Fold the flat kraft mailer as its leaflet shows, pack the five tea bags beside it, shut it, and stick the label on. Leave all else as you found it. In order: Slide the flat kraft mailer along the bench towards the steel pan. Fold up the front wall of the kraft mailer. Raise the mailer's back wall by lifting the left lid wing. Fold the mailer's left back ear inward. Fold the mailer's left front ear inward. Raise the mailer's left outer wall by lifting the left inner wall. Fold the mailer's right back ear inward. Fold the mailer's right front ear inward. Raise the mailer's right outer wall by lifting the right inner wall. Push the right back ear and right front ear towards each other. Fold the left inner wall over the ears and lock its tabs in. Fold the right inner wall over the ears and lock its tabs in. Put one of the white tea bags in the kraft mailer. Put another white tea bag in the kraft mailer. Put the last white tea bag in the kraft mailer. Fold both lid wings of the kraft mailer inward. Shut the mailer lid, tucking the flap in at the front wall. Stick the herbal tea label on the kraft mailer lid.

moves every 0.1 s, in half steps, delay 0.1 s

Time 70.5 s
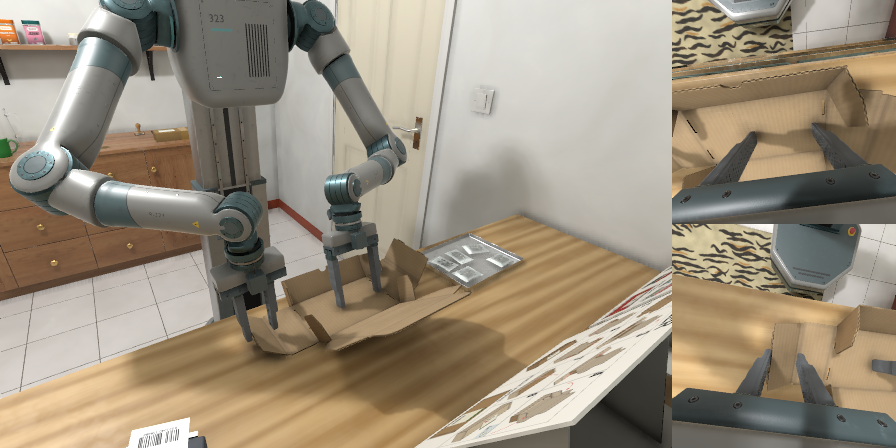C526 R466631396507600503583492556045e380557402 L518637430518595474582500557100e542575523

R536484518474500492500
R531496517472500492500
R523508511472502492500
R514518505473502493500
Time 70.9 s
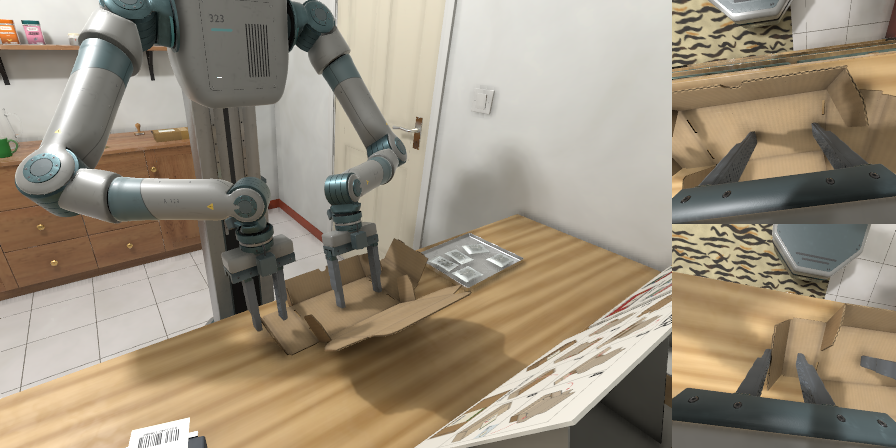C526 R471629399511599489582497557045e381559404 L518637430518595474582500557100e542575523

hold
R504512499490500496460
R503508497496500499460
R503508497499500499460
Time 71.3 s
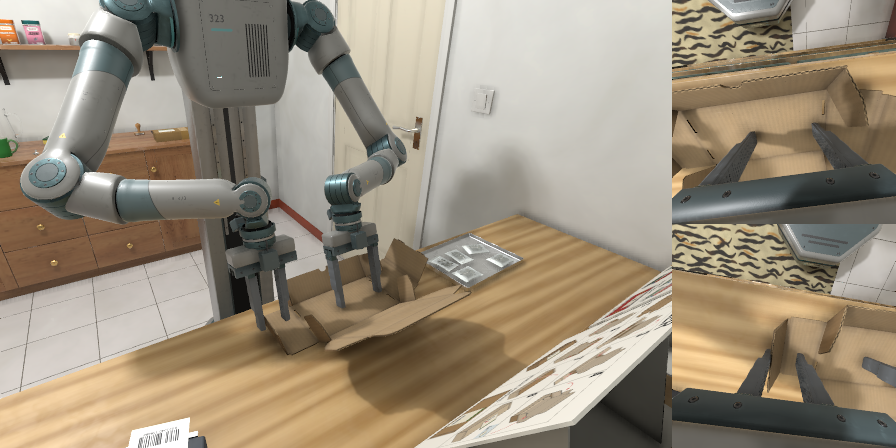C526 R471630399514597480583500556012e379561405 L518637430518595474582500557100e542575523

R504508499500500500488
R507502498
R510480501e496488490
R517456505
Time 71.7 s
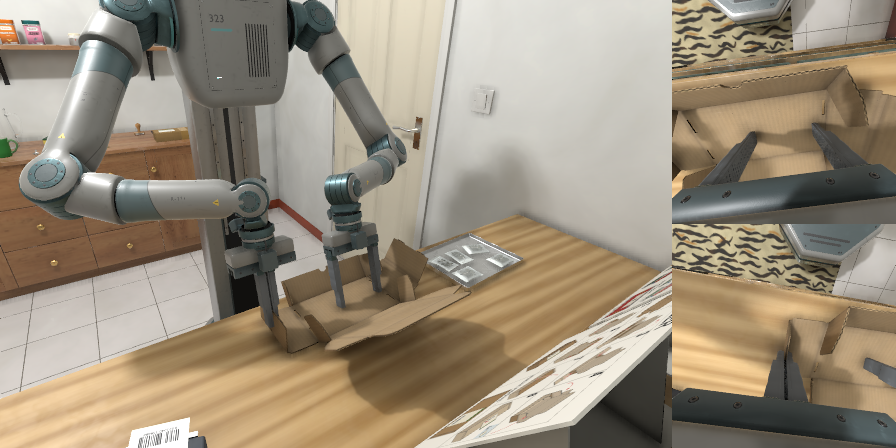C526 R471629399513597480583500556002e380560405 L518637430518595474582500557100e542575523

R527438512
R537434519
R548440528
R557450533
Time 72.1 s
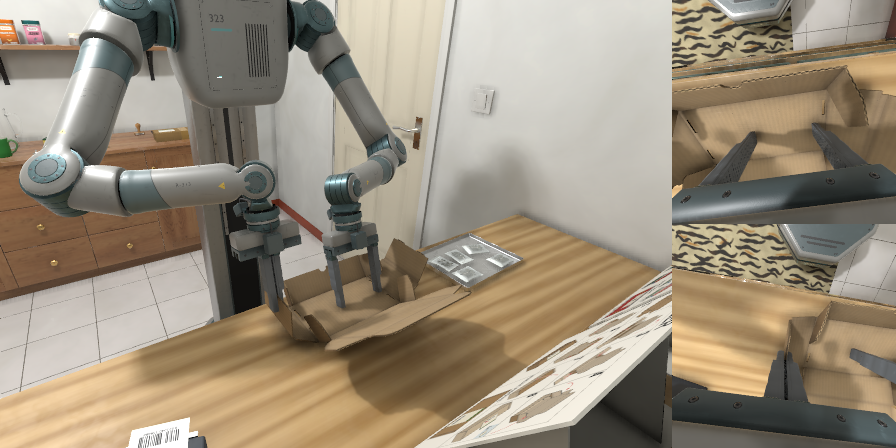C526 R475619402513597480583500556002e384558403 L518637430518595474582500557100e542575523

R563464539
R566478539
R550490529
R528496514
